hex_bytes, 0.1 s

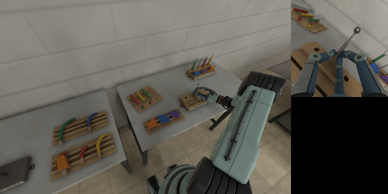R 378 623 583, -75 17 64, 65 -3 76, 7, tips 0 -16 147, 8 4 145, -7 4 146. Base. Camera 720, 0 76 64, 100 0 0

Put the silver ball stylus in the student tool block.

7DF80281980076C7F0FFF800800800800800800800800800800800800
